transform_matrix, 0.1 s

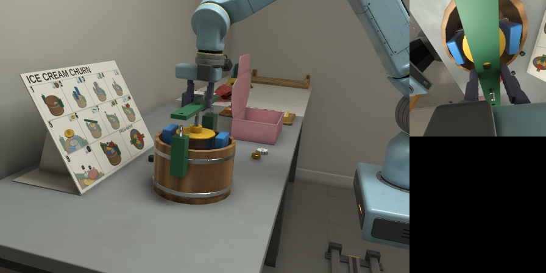R 572 144 219, 0 0 -100, 100 0 0, 35. Base. Camera 320 1040 407, 26 -92 -28, -95 -29 7
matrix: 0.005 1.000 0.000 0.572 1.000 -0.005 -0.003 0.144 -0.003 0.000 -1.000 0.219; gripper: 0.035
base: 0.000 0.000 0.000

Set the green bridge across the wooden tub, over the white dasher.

matrix: 0.005 1.000 0.002 0.572 1.000 -0.005 -0.003 0.144 -0.003 0.002 -1.000 0.216; gripper: 0.026
